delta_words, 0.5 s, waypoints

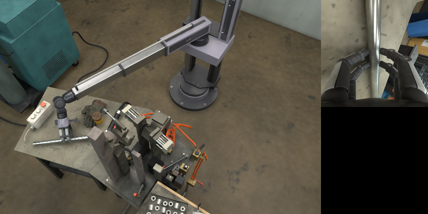R -613 1607 755, 9 78 -62, 8 -63 -77, 20, tips 19 -18 146, 18 18 146, -18 18 147, -18 -18 146. Camera 2271, -1 85 52, 100 1 0

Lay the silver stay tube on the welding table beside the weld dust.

R up 2 tipnear 1 open 6t500498500i500503500m500503500r500497500
